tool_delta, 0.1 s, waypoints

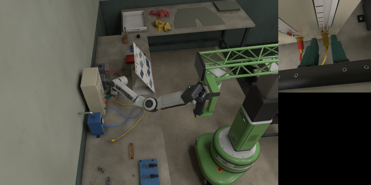R -344 1330 1184, -62 78 6, -6 -13 99, 30. Base. Camera 2252, -5 74 67, 100 6 0

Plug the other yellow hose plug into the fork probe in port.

R487453430508503506500 B500500500
